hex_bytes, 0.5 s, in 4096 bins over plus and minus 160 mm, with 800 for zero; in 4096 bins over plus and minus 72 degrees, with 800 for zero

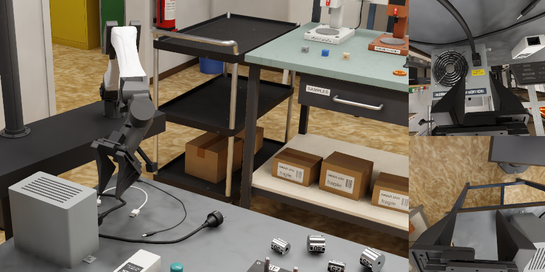R -597 611 1111, -1 100 2, 65 -1 76, 75. L -196 690 1253, -42 60 -69, 85 -1 -52, 46. Camera 793, 1 40 92, 100 -4 0

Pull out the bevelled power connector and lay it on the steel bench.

8008008008008008000007B58498617EC7DA81762F
